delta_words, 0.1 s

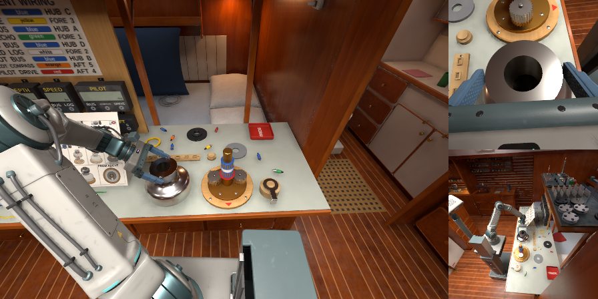R -226 529 466, 76 65 4, 4 0 -100, 110. Base. Head -89 43. Camera 653, 0 68 73, 100 0 0

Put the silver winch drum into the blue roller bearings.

R down 24 tipaway 0 B500500500
